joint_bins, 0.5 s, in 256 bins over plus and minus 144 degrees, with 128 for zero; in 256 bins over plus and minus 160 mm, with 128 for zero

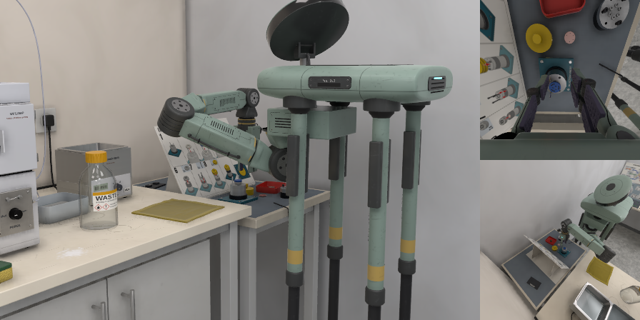R joints -45 111 60 137 54 94 -6, 458 -144 121, 0 0 -100, -100 3 0, 40. Torso joints 610. Base. Camera -638 1530 477, 55 -82 -16, -83 -56 0

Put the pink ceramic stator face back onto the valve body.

142 124 137 129 137 125 116 84 127 128 128 128
